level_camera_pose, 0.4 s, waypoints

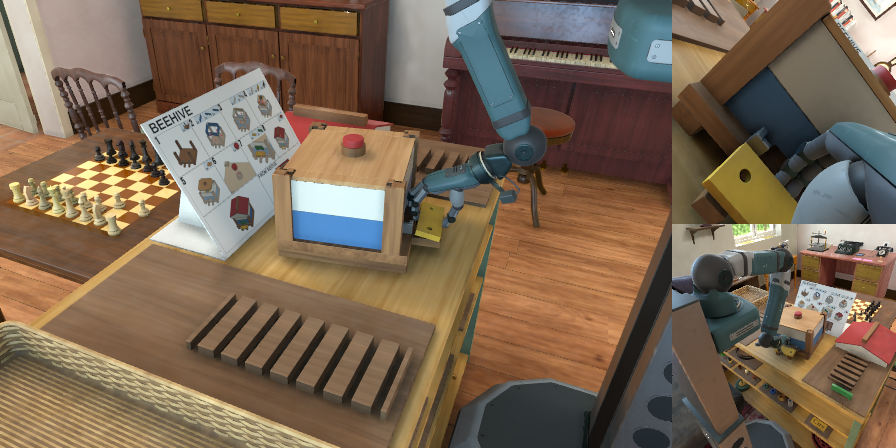R 197 556 922, -18 97 17, -96 -21 18, 45, tips 17 14 124, 21 74 125, 4 74 125. Base. Camera 611, 0 53 85, 100 0 0
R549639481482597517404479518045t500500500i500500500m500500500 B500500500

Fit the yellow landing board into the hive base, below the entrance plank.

R549639481482597517404479518056t499489499i500499500
